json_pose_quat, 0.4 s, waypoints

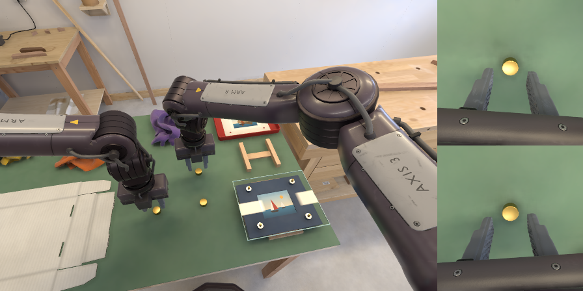R 509 86 47, 0 0 -100, 23 -97 0, 40. L 368 197 48, 0 0 -100, 22 -98 0, 40. Base. Head 2 50. Camera 133 5 603, 64 2 -77, 4 -100 0
{"right": {"position": [0.509, 0.086, 0.047], "rotation": [0.001, 0.993, 0.115, -0.001], "gripper": 0.040}, "left": {"position": [0.368, 0.197, 0.048], "rotation": [0.001, -0.994, -0.111, 0.001], "gripper": 0.040}, "base": [0.000, 0.000, 0.000], "head": [0.036, 0.872]}

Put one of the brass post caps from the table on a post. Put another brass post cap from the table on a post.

{"right": {"position": [0.510, 0.087, 0.016], "rotation": [0.002, 0.994, 0.111, -0.002]}, "left": {"position": [0.369, 0.197, 0.016], "rotation": [0.001, -0.994, -0.110, 0.002]}, "base": [0.000, 0.000, 0.001]}
